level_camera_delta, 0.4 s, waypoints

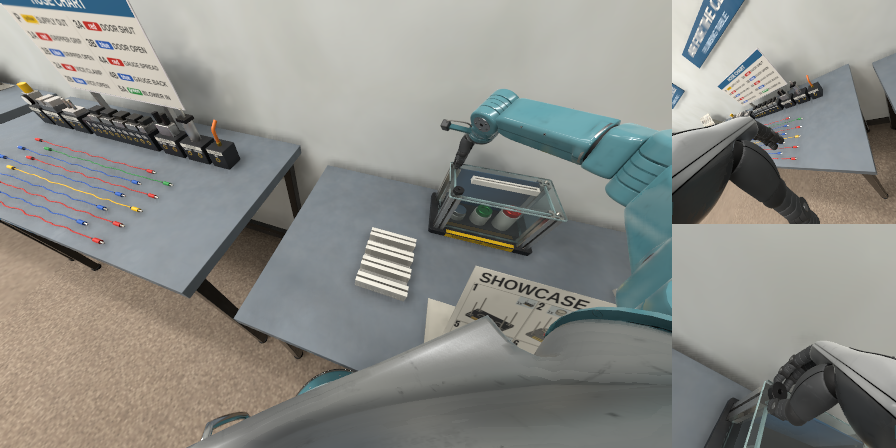R 382 427 580, 0 100 0, 53 0 85, 20, tips 15 30 124, 24 65 125, 7 65 125. L -479 177 142, 0 100 0, 34 0 -94, 96, tips 15 12 123, 21 -106 124, 4 -106 125. Base. Head -20 52. Camera 1390, 0 79 62, 100 0 0

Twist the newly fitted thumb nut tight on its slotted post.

R500499502500588499486t502516495i499492498m500493498 L500500500500500500500 B500500500
